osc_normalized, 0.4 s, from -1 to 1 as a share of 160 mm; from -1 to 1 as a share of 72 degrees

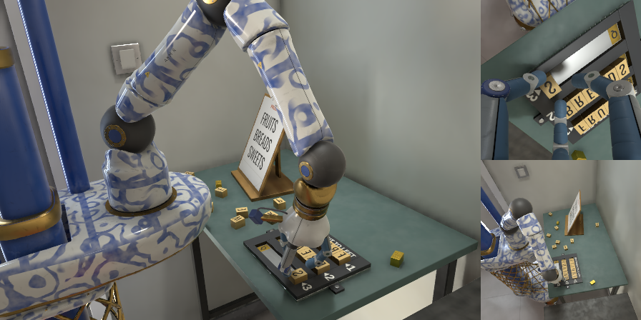R 285 -276 53, 0 34 -94, 88 45 17, 40, tips 0 -29 147, 20 12 145, -27 15 147. Base. Camera -68 -804 523, 40 84 -36, 89 -46 -8

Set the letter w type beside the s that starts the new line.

[-0.001, 0.000, 0.159, 0.000, 0.000, 0.000, 0.43, 0.000, 0.006, -0.001, 0.013, 0.008, 0.002, 0.006, -0.002, -0.001, 0.000, 0.000, 0.000]
